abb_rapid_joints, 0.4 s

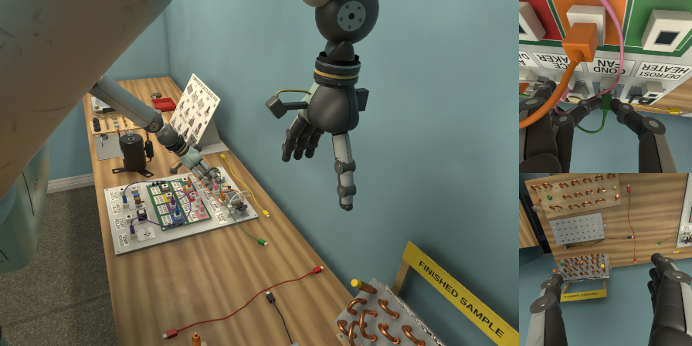R joints 141 20 -127 94 -72 46 65, 540 -147 522, 0 0 -100, 0 100 0, 126, tips 0 -75 145, 23 74 147, 0 74 147, -23 74 147. L joints 50 73 -98 67 -4 8 5, 549 614 61, 61 -5 -79, -1 100 -7, 9, tips 0 15 144, 23 -78 145, 0 -12 146, -23 -77 145. Torso joints 926. Base. Camera 262 -539 807, 34 78 -53, 93 -38 5
T_ROB_R: MoveAbsJ [140.9,20.1,-127.3,93.7,-71.8,45.7,65.2], vmax, fine, tool0;
T_ROB_R: g_MoveTo 126.1;
T_ROB_R: Set_thumb [0.0,-75.3,145.1];
T_ROB_R: Set_index [23.0,73.6,146.7];
T_ROB_R: Set_middle [0.0,73.6,146.7];
T_ROB_R: Set_ring [-23.0,73.6,146.7];
T_ROB_L: MoveAbsJ [49.8,72.6,-98.2,67.3,-4.3,8.3,4.7], vmax, fine, tool0;
T_ROB_L: g_MoveTo 9.3;
T_ROB_L: Set_thumb [0.0,15.0,143.7];
T_ROB_L: Set_index [23.0,-77.9,145.0];
T_ROB_L: Set_middle [0.0,-12.0,146.2];
T_ROB_L: Set_ring [-23.0,-77.3,145.0];
Set_torso [926.3];
Set_base [0.0,0.0,0.0];

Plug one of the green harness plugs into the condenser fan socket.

T_ROB_R: MoveAbsJ [140.7,19.6,-127.4,93.2,-71.8,45.9,65.1], vmax, fine, tool0;
T_ROB_L: MoveAbsJ [44.3,71.4,-97.2,65.5,4.9,8.2,7.9], vmax, fine, tool0;
T_ROB_L: g_MoveTo 0.0;
T_ROB_L: Set_thumb [0.0,-17.1,123.6];
T_ROB_L: Set_index [23.0,-77.7,145.1];
T_ROB_L: Set_middle [0.0,35.1,108.1];
Set_base [-0.1,0.0,0.0];
